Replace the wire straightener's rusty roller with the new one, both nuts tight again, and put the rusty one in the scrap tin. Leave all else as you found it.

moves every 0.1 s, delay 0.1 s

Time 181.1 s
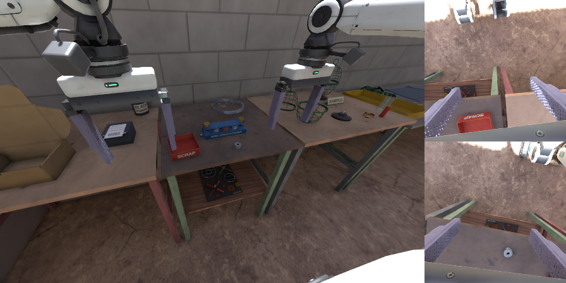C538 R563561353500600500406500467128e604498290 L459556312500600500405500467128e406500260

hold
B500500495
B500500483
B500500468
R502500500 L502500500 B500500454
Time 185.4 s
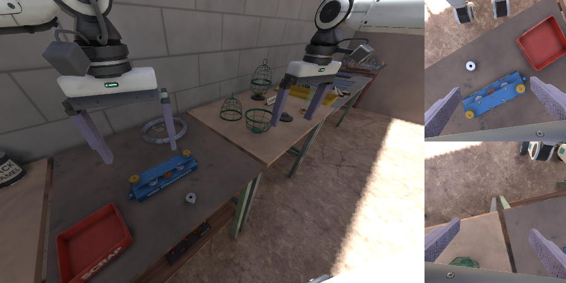C538 R566558353498600503404499471128e607498287 L459556312500600500405500467128e406500260

R513489500503504502500e509500489
R516489499503504502500e511502488
R517488499503504503500e512503487
R518488498504505503500e513504486
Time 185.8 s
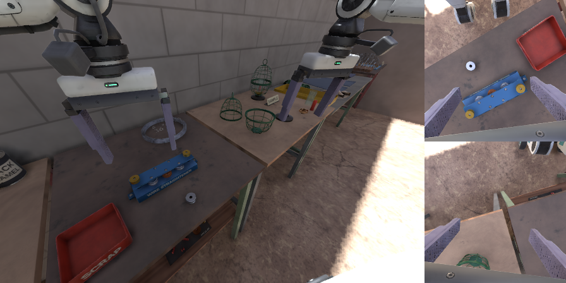C538 R573553353495600507403497476128e612499282 L459556312500600500405500467128e406500260

R518488497504506503500e513505485
R518489497503505504500e513507486
R519489497503505505500e514508485
R519490496504505506500e515510484
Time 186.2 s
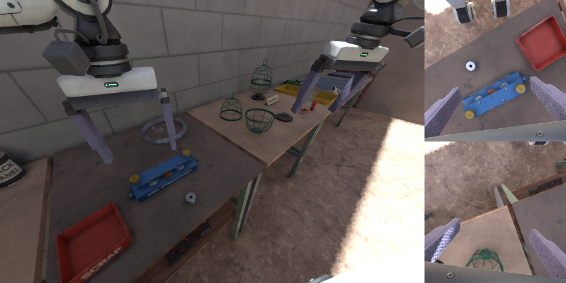C538 R581548352489598514402492484128e618502275 L459556312500600500405500467128e406500260

R518491495504505506500e515513485
R516492495504505506500e514515485
R515494495503504507500e513516487
R513495495503503508500e512518489
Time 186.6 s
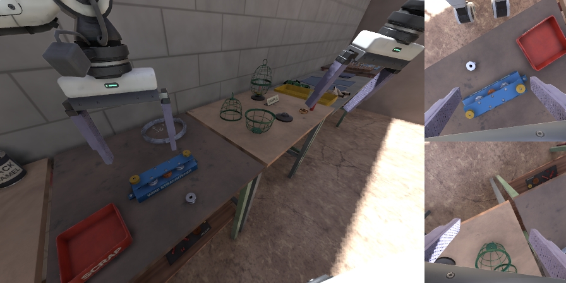C538 R589544350480596521402482490128e625509269 L459556312500600500405500467128e406500260

R510496496504503508500e511520491
R507497497504503508500e510521493
R504497498503501508500e508521496
R501498499503500508500e507523498
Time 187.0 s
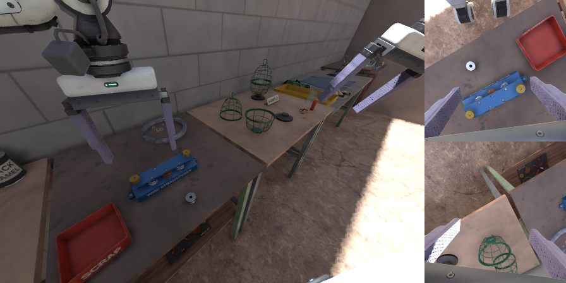C538 R593542348469591528405470493128e629519266 L459556312500600500405500467128e406500260

R498498500503499509500
R494497501503498509500e503522504
R491496502503498508500
R489494502504498507500
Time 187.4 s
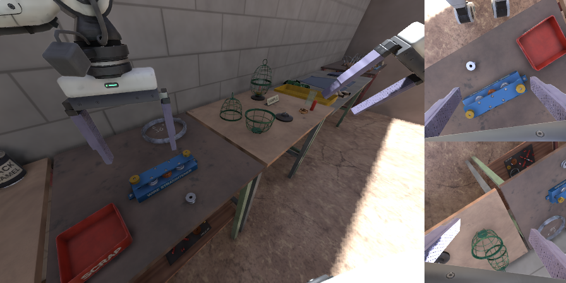C538 R591541348456584532410457489128e631528267 L459556312500600500405500467128e406500260

R487492503504497507500e499518510
R486491504503496508500e498515514
R483491505502496508500e496513514
R478490508502497508500e493513518
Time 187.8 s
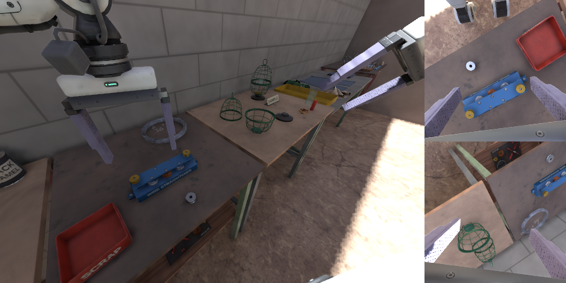C538 R586537350447578534416449483128e630534270 L459556312500600500405500467128e406500260

R465491515501497509500e488512528 Le500499500
R448494523498497509500e480512539
R432495527496497509500e472511548
R428499525495497509500e468511544
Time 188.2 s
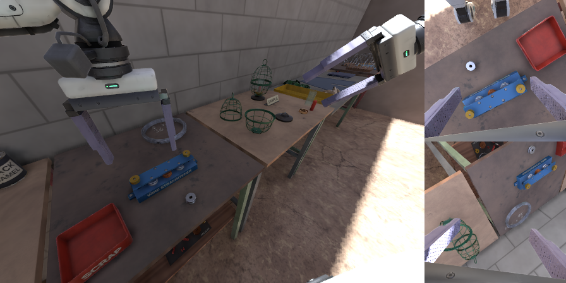C538 R566534358434569530425437479128e621542289 L459557312500600500405500468128e406501260

R429501519494498508500e465513540
R428501514494499508500e463513536
R427501509493499507500e462512531
R428502504491499506500e458508530
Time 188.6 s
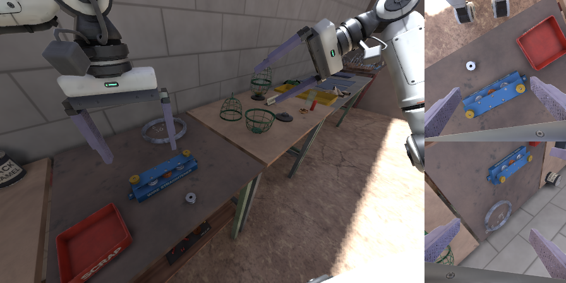C538 R534534366425563521434427484128e604546306 L459556312500600500405500467128e406500260

R429504499488500504500e457505526
R430509495485502502500e456502523
R433515490481504498500
R439523487476507493500
